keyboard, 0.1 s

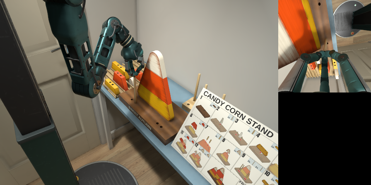R -33 547 824, 6 100 2, -99 6 11, 0, tips 0 -8 152, 7 4 153, -7 4 153. Base. Camera 780, -1 63 78, 100 2 0

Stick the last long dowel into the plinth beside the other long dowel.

> r2 z6 thumb 0 3 0 index -3 -2 0 middle 3 -2 0
